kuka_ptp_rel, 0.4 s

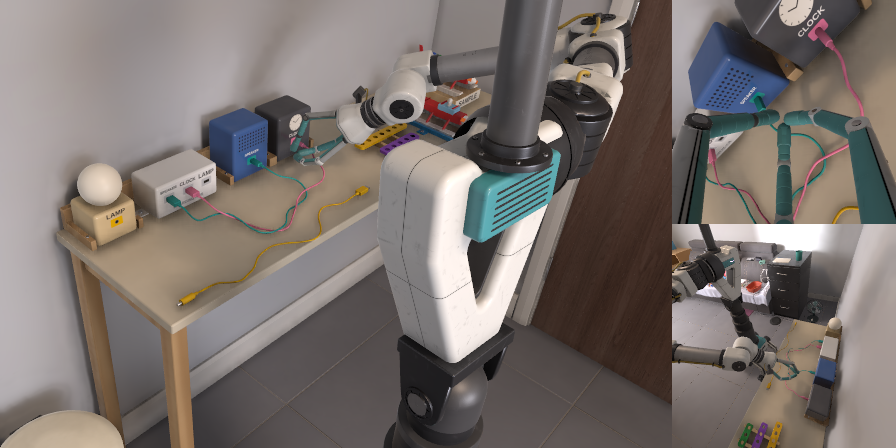R joints 97 73 -113 103 -113 22 21, 654 -289 80, 69 29 -66, -60 -27 -75, 5, tips 0 -13 198, 6 3 197, -6 4 197. Torso joints 284. Base. Camera -318 578 831, 56 -59 -58, -68 -73 8

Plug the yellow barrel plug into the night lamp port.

PTP_REL {A1 3.16, A2 -4.11, A3 -3.86, A4 2.49, A5 16.68, A6 2.71, A7 -21.78}
GRIP(15.1)
SET_thumb({thumb_x 0.0, thumb_y -7.5, thumb_z 2.5})
SET_index({index_x 14.5, index_y 8.3, index_z 5.2})
SET_middle({middle_x -14.3, middle_y 8.2, middle_z 5.1})
SET_torso({t1 -3.0})
